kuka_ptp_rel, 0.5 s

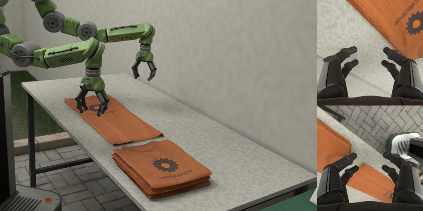R joints 5 1 57 50 128 138 -52, 546 -240 209, 1 0 -100, -99 10 -1, 61, tips 19 -38 146, 18 39 146, -18 38 147, -18 -38 147. L joints 16 27 39 35 44 -125 22, 613 349 211, 1 0 -100, -99 11 -1, 61, tips 19 38 147, 18 -38 147, -18 -38 147, -18 38 147. Torso joints 841. Base. Camera 1074 -1615 775, -17 93 -34, 97 21 8

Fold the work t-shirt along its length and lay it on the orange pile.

R: PTP_REL {A1 0.10, A2 -0.06, A3 0.03, A4 0.04, A5 0.05, A6 0.00, A7 -0.09}
L: PTP_REL {A1 -0.07, A2 -0.17, A3 0.19, A4 0.09, A5 0.04, A6 -0.13, A7 0.14}
L: GRIP(60.5)
SET_base({forward -24.1, left 48.4, turn_left -8.39})
